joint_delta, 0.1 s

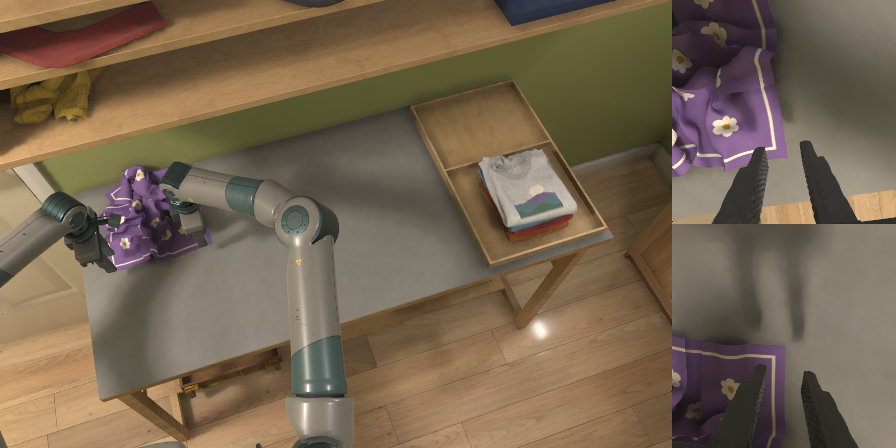R joints 106 18 -119 73 -68 70 -41, 730 -112 864, 4 3 -100, -100 1 -4, 37. L joints 101 21 -108 74 103 -77 -40, 728 119 865, 4 -3 -100, -100 1 -4, 34. Torso joints 595. Base. Camera -59 -235 2191, 47 -14 -87, -30 -95 -1

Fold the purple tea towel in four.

R475489489478482488494500 L476489491479477511496500
